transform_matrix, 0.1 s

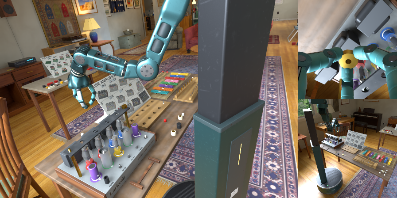R 385 368 256, 0 0 -100, -83 -56 0, 20, tips 0 -16 152, 16 9 152, -18 10 152. Base. Camera -437 481 627, 78 -43 -45, -53 -84 -12
matrix: 0.560 -0.829 0.000 0.385 -0.829 -0.560 -0.005 0.368 0.004 0.003 -1.000 0.256; gripper: 0.020; thumb: 0.000 -0.016 0.152; index: 0.016 0.009 0.152; middle: -0.018 0.010 0.152
base: 0.000 0.000 0.000

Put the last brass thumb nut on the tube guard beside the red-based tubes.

matrix: 0.560 -0.829 0.000 0.384 -0.829 -0.560 -0.003 0.368 0.003 0.002 -1.000 0.256; gripper: 0.006; thumb: -0.001 -0.003 0.146; index: -0.004 0.002 0.141; middle: 0.002 -0.003 0.139
base: 0.000 0.000 0.113
